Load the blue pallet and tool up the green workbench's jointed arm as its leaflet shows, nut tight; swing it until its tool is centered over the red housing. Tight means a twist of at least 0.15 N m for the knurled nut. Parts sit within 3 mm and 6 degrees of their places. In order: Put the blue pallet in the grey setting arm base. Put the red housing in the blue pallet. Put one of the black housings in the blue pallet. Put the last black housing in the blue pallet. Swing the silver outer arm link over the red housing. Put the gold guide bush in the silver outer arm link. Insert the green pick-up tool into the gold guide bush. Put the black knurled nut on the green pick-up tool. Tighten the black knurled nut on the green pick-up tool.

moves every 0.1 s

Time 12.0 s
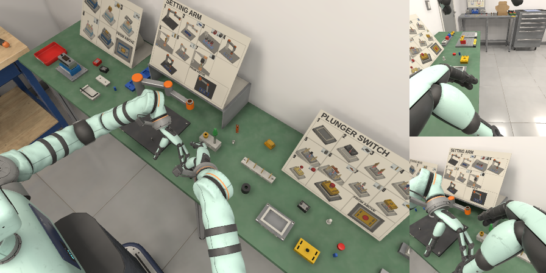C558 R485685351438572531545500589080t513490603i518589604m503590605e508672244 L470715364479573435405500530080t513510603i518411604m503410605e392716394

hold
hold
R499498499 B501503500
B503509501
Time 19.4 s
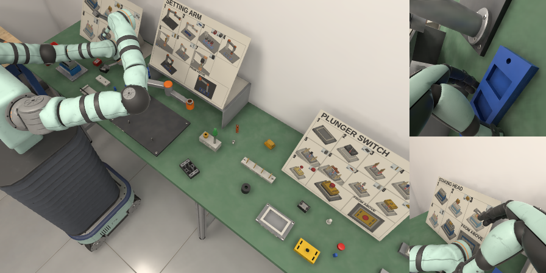C558 R408685497435572522532500595080t513490603i518589604m503590605e445673395 L420769508522594526423500564067t513501604i517421605m503421605e321729508

Ri498500500m500472495
Ri496500500m501453477
Ri496500500m502456463
Rm502474466
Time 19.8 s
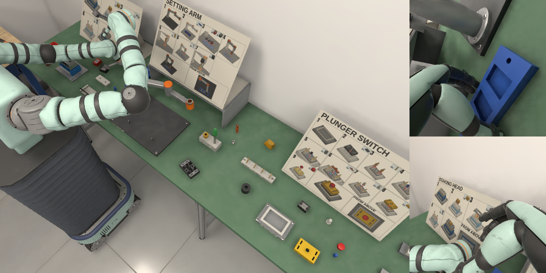C558 R408685497435572522532500595065t513490603i514589604m504545586e445673395 L420769508522594526423500564067t513501604i518421605m503421605e321729508

hold
Rm500498493
Rm500499495
Rt500502501i500497501m500500496 Lt500497500i500503500m500503500
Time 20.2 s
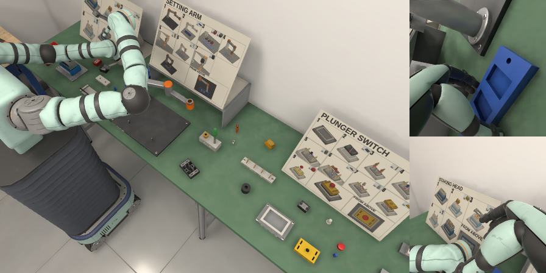C558 R408685497435572522532500595060t513489603i513588604m505537565e445673395 L420769508522594526423500564067t513501604i518421605m503421605e321729508

Rt500508501i500492501 Lt500495500i500505500m500505500
Rt500512501i500488501 Lt500495500
Rt500512501i500489500 L498499500t500495500i500505500m500505500
Lt500495500i500506500m500505500
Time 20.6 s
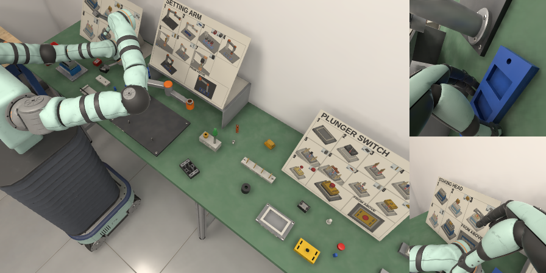C558 R408685496435572522532500595044t513499605i513575606m505537562e445673395 L420769508522594526423500564058t513496604i518424605m504426605e321729508

Rt500506499i500500499 Lt500495500m500505500
Rt500503498i500498499 Lt500495500i500506500m500505500
Rt500498500i500494500 Lt500501500i500506500m500501500
Rt500510500i500483499m500500498
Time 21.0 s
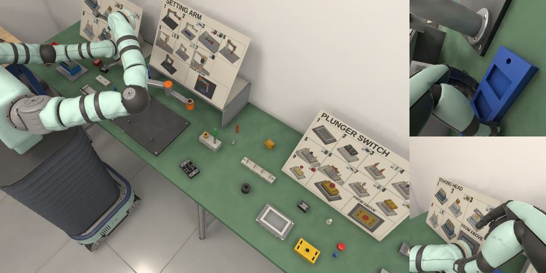C558 R408685497435572522532500595036t513505605i513572605m505537562e445673395 L420769508522594526423500564052t513493604i517428605m504429606e321730508

Rt500501500i500498500m501500500 Li500506500
Rt500513499i500492499m500500499
Rt500497499i500509500m500500501 Li500506500
Lt500494500i500504500m500502499
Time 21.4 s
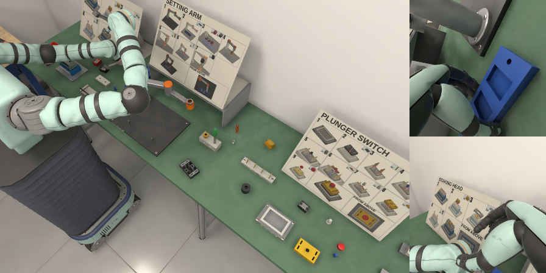C558 R408685496435572522532500595025t513512605i513563605m505537562e445673395 L420769508522594526423500564052t513495604i517430605m504429605e321730508

Lt501481498i500512499m500506499
Lt502469494i500519497m500510498
Lt502467493i500523496m500512498
L499498500t502467492i500525495m500514497
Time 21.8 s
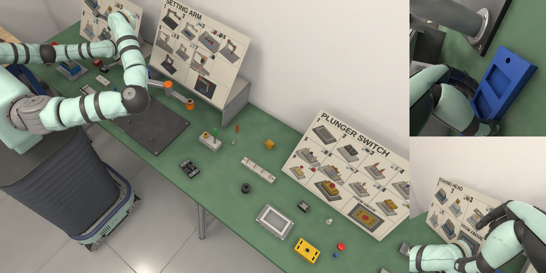C558 R408685497435572522532500595034t513507604i513571605m505537562e445673395 L420769508522594526423500564048t513491604i517430605m503430605e321730508

L499490500
L498481500
L498474499500496500500
L498468499500491500500
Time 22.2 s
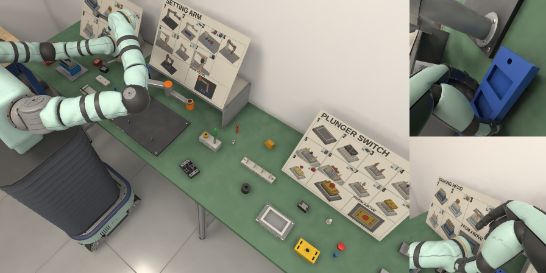C558 R408685497435572522532500595034t513507604i513572605m505537562e445673395 L420763508521594526421500562047t513492605i518432605m503431605e321728510

L493461501500485500500e496487514
L485457504500480500500
L473461508500478500500
L463466512500477500500
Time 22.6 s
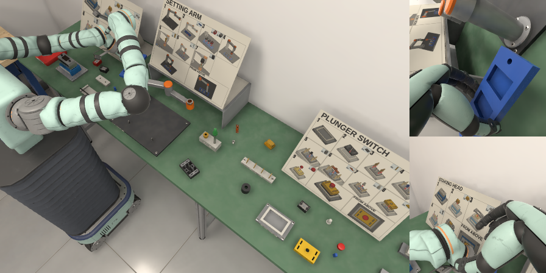C558 R408685497434572522532500595034t513507604i513572605m505537562e445673395 L415748510514594531409500542047t513492605i518432605m503431605e317723517

L459469514500477500500
R497500501 L458470514500478500500
R493506504 L458471514500478500500e480488517
R488514508 L458471514500477501500e482483517
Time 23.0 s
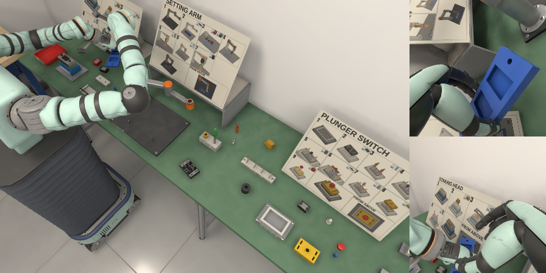C558 R407687497434572522532500595035t513507604i513572605m505537562e445673395 L395733516503594534400501505047t513492605i518432605m503431605e307721525

R483524513 L459470514500477501500
R478531516 L459470514499478501500
R475535518500500501500 L458470514499478501500
R474536520 L458470514500477501500
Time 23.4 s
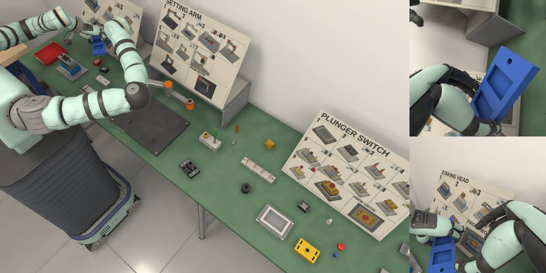C558 R398700504434572522532501595035t513507604i513572605m505537562e445679403 L377721523492594532404501472047t513492605i518432605m503431605e299712532

R474536520501500500500 L459469514500477501500
R474537519501500500500 L459469514500477501500
R474537519 L459470514500478501500
R475537519 L462472513500479501500
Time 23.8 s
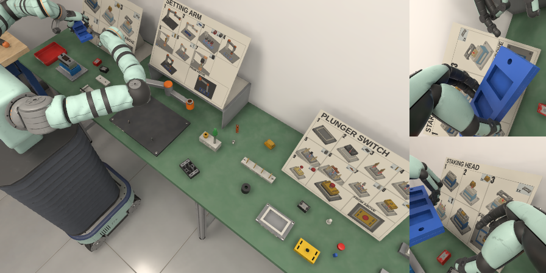C558 R387717514433571522531500595035t513507604i513572605m505537562e442689415 L359709529482594528419502441047t513492605i518432605m503431605e287691539

R475537519 L467475511499482501500
R475537519501501501500 L473479508499485501500
R475536520 L481484506499489501500e488478498
R476537520 L488489503500493501500
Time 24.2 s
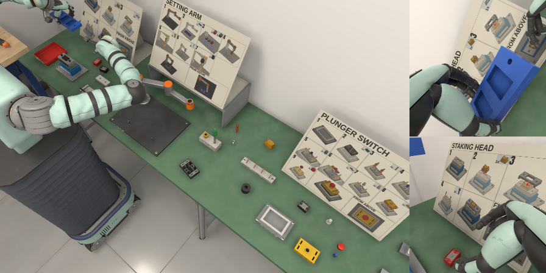C558 R376734523433570522531500595035t513507604i513572605m505537562e434701426 L347701533476594523434501425047t513492605i518432605m503431605e278675539

R477537519 L494494501500497501500
R479534516
R486532510
R494528504501500500500 Lt501466491m501512498
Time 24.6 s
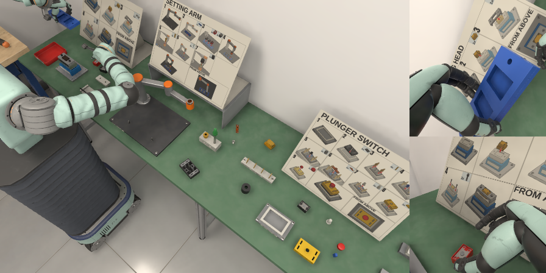C558 R367749530433570522531500595035t513507604i513572605m505537562e425713433 L346700534474594522436500423047t513492605i518432605m503431605e277673539

R499522500
R501514498 L500498498
R500506498500501500500
R500501499
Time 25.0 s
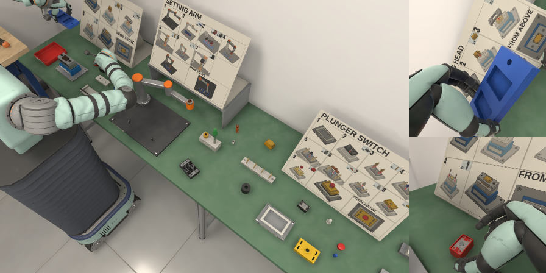C558 R367757531432570523532500595035t513507604i513572605m505537562e423717433 L346700534474594522436500423047t512492604i518432605m504431605e277673539

hold
hold
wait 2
R500498498 L501498497
R500497497 L502498497
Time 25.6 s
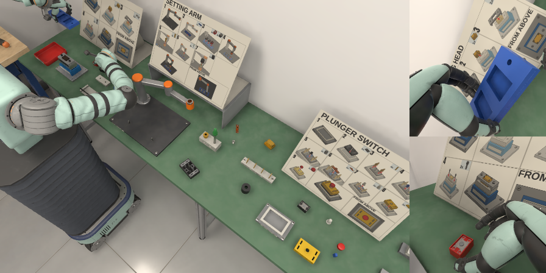C558 R367757531432570523532500595035t513507604i513572605m505537562e423717433 L346700534474594522436500423047t512492604i518432605m504431605e277673539

Lt504466491i499523495
hold
L500497498
hold
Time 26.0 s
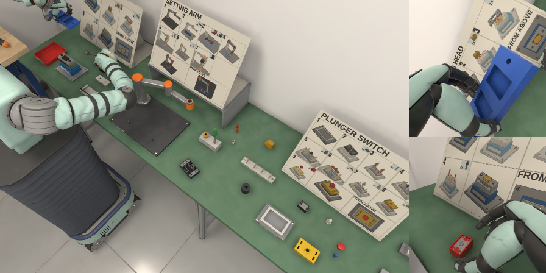C558 R367757530432570523532500595035t513507604i513572605m505537562e423717433 L346699534474594522436500423047t514492604i517432605m504431605e277673539

R498500500500502500500
R496506504500506500500
R494511507500511500500
R492514508501514500500
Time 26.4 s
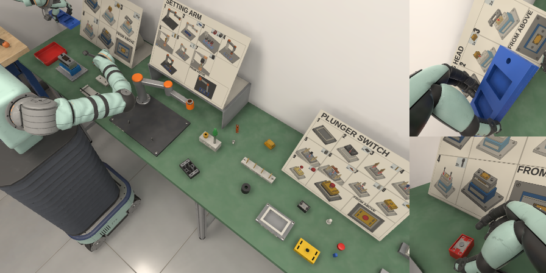C558 R366760533435570528540501592035t513507604i513572605m505537562e419723433 L346699534474594522436500423047t514492604i517432605m504431605e277673539

R492514507501513500500
R493512506501508500500
R493510505
R494508503500501500500
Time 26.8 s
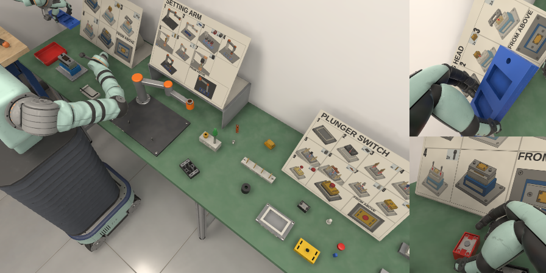C558 R363766536438570537551500586035t513507604i513572605m505537562e411732433 L346699534474594522436500423047t514492604i517432605m504431605e277673539

R495506501
R498503500
hold
hold
Rt500503500i500498500 Lt502468492i500522495
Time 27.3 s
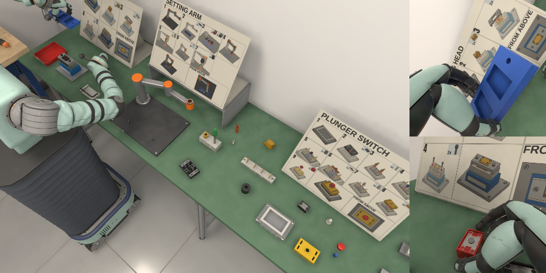C558 R361768537439570537551500586035t513507604i513572605m505537562e409733434 L346699534474594522436500423047t514492604i517432605m504431605e277673539

Rt500507500i500494500 Lt501471494i500520497m499511498
Lt501473495i500518497m499510498
Ri500495500 Lt501474495
Rt500504500i500495500 Lt501475496i499517497m500509498
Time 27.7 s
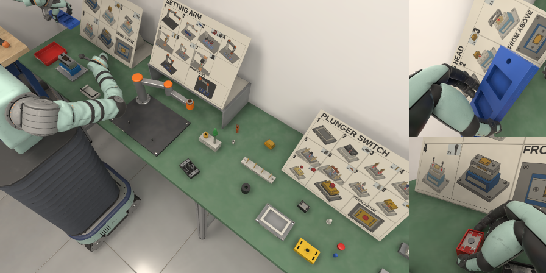C558 R361768537439570537551500586025t513513604i513566605m505537562e409733434 L346699534474594522436500423048t514492604i518431605m503431605e277673539

Rt500503500i500495500 Lt501476496
Rt500503500 Li499516497
Rt500499500i499500500
Rt500506499i500494499m500500499
Rt500514498i501487498m500500497
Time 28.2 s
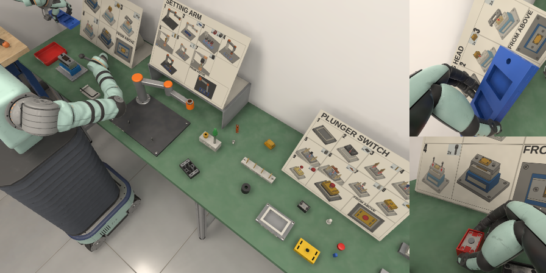C558 R361768537439570537551500586023t513514604i513563605m505537562e409733434 L346699534474594522436500423048t514492604i517432605m503431605e277673539

R500498498t501521495i502480495 Lt500477497i500515498m500508499
R500490498m500500497
R500481499t502521495i503480494m500500497
R499473499500499500500e509485505
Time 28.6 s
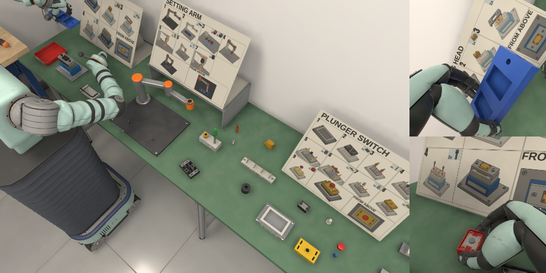C558 R361764537439570537551500586020t513517604i512561605m505537558e410732434 L346699534474594522436500423048t513493605i517432605m503431606e277673539

R500467498500497500500m500500497e513479506 L500499498
R506462492500494500500e521475501 L500507498
R512457484500493500500e529472495 L500518498e498509501
R520459474500492501500m500500498e536471485 L500529498
